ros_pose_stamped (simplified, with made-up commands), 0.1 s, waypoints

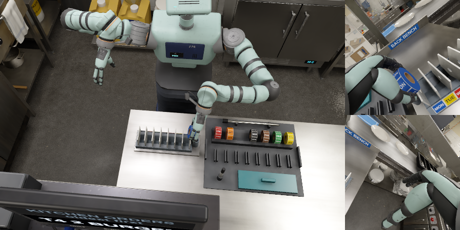R 397 -301 362, 0 0 -100, 92 -39 0, 81, tips 13 -10 103, 18 89 104, 3 90 105. L 514 57 141, -1 -21 -98, -100 1 1, 52, tips 13 -8 104, 19 -72 105, 5 -73 105. Base. Camera 1071 10 1249, -50 -4 -87, -8 100 0
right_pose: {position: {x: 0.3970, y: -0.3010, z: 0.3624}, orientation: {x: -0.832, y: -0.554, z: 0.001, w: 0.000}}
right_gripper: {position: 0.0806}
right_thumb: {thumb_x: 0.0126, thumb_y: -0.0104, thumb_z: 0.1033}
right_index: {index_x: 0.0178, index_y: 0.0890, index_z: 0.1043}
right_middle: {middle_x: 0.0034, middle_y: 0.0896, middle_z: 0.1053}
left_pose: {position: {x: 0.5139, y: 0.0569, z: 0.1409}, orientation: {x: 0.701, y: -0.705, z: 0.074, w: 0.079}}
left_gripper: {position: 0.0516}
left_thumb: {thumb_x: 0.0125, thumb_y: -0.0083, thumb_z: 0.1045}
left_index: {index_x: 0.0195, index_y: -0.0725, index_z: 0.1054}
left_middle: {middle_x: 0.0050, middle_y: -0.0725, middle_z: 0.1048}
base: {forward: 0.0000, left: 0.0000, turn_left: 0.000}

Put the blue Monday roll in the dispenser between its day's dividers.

right_pose: {position: {x: 0.3966, y: -0.3007, z: 0.3625}, orientation: {x: -0.832, y: -0.554, z: 0.001, w: 0.000}}
left_pose: {position: {x: 0.5170, y: 0.0377, z: 0.1404}, orientation: {x: 0.700, y: -0.705, z: 0.083, w: 0.083}}
left_gripper: {position: 0.0380}
left_thumb: {thumb_x: 0.0132, thumb_y: -0.0268, thumb_z: 0.1022}
left_index: {index_x: 0.0189, index_y: -0.0628, index_z: 0.1049}
left_middle: {middle_x: 0.0055, middle_y: -0.0628, middle_z: 0.1034}
base: {forward: 0.0002, left: -0.0005, turn_left: 0.000}
